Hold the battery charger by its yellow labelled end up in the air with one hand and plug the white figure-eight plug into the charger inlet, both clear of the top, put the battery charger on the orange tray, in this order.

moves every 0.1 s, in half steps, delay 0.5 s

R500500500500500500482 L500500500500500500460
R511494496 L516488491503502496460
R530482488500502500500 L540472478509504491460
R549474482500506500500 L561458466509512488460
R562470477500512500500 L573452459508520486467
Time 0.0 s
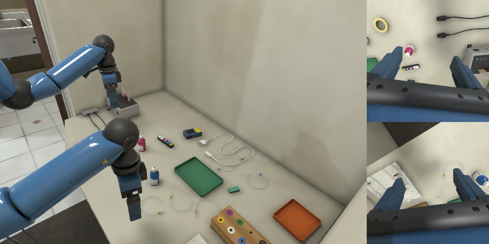C534 R472635347500600500461500592094e412590296 L431620459500600500461500592094e377585405

R568468474499516498500 L580448458507528484500
R568466474501518497500 L577450457506532485500
R566466475501520497500 L575448458504532486500
R565464477499522498500 L574448456503534489500
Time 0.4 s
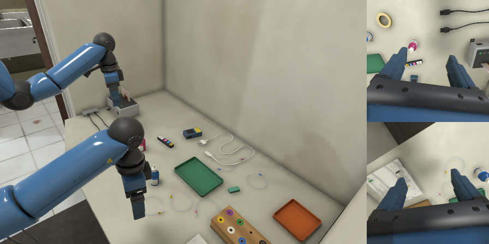C534 R480630345500600500464500593076e416589297 L441613454507600505467498594056e379585404

R567464476499522498500 L576448455503534489500
R568466474501520497500 L578448454503534489500
R568466474501520497500 L578446454502534492500
R568466474499520498500 L577446453502534492500
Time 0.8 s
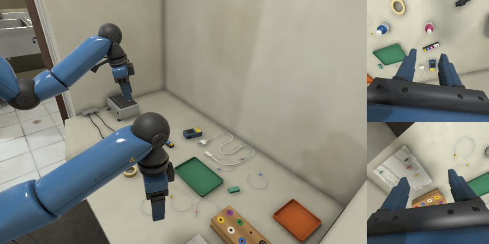C534 R493624339501600501476500597076e426585299 L456603445518598506487496599044e387583402

R566466475499520498500 L577446453501536493500
R566466475500520496500 L577446453502536495500
R569464475500522496500 L576446451501536497500
R567464476499520498500 L572448453500534500500
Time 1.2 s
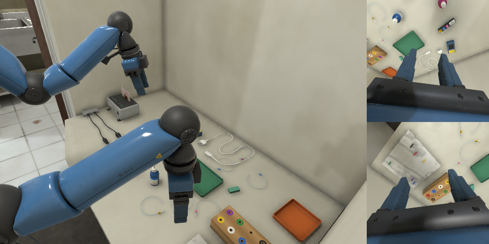C534 R508616334503600500492500600076e437579300 L473592435526597503513494599044e397577402

R566464475499520498500 L570448454499534503500
R566466475501520497500 L569450455498534505500
R562468477501518497500 L562452459498532508500
R556470478501516497500 L555456460497530511500
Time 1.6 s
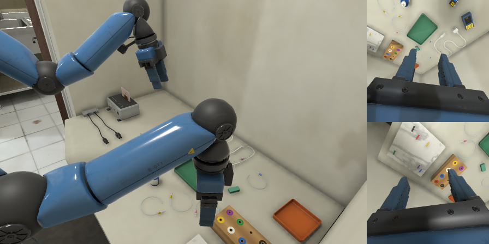C534 R525608327504600499510500599076e448571301 L492578423529596495542492590044e410566402

R549472482501512497500 L553458464498524508500
R541476484499508498500 L550460467498516501500
R533480486 L543466474499510498500
R526484490500502500500 L534474479
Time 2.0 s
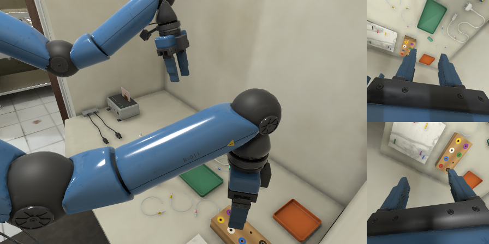C534 R538602322505600498523500597076e460559300 L506569414522597488562495578044e425550401

R518488495 L522482486
R508494498 L509492495501500497500
L500498500
hold
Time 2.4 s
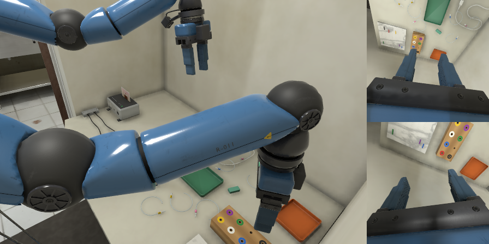C534 R548596318506600498530500596076e467549299 L518560406517597484573499568044e434531398

hold
hold
hold
B502500505
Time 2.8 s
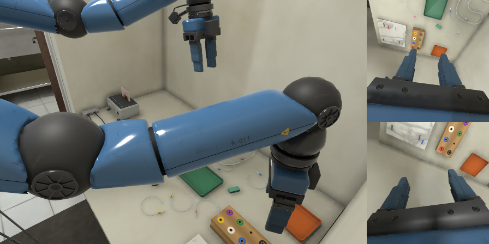C534 R550595318505600498530500595076e470545299 L520559405518597484573498568044e435527397

B505501512
B509503520
B512504528
B516504536
B518505542
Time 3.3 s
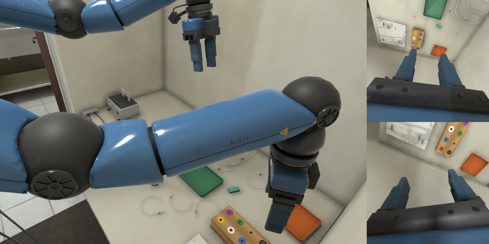C534 R550595318506600498530500595076e470546300 L520559405518597484573498569044e435527398

B520506547
B522507552
B524507556
B525508559
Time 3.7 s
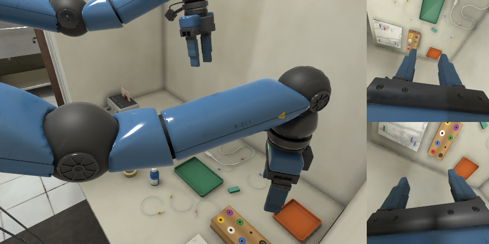C534 R554595338506600499521500598076e475546313 L516558422519597486566498575044e432527408

B526508561
B527508563
B527508562
B526509561
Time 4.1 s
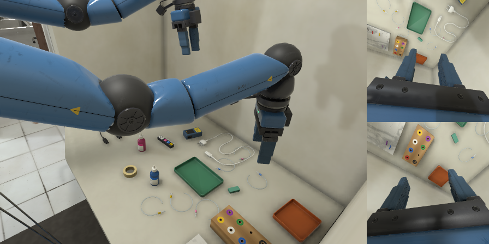C534 R556596372506600499508500600076e483546339 L507559450521597489556498583044e425527426

B524508558
B523507554
R497496495502500499500 B521506550
B519506545
